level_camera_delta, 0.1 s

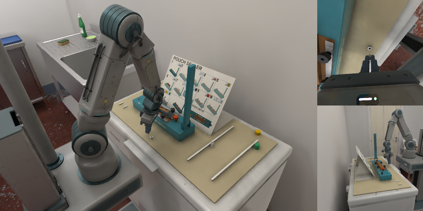R -93 703 787, -19 98 7, -37 -1 -93, 5. Base. Camera 764, -4 58 81, 100 6 0

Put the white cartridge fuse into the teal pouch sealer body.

R488486545500501508495 B500500500
